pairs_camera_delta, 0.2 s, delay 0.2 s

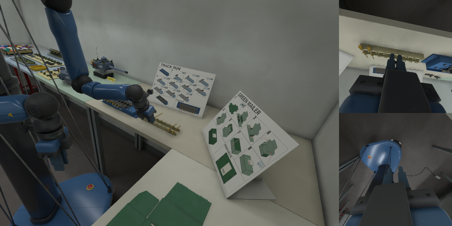R -367 173 561, -9 87 49, 10 50 -86, 18. L -98 36 889, 22 55 81, -82 -34 46, 8. Base. Camera 547, 9 -87 -49

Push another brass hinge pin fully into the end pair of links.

R: position x=+0 y=+0 z=+0 rotation rx=+0.0 ry=+0.0 rz=+0.0 | L: position x=-100 y=-21 z=+19 rotation rx=+0.1 ry=-0.2 rz=+0.0 grip=-8 | base forward=+0 left=+0 turn_left=+0.0
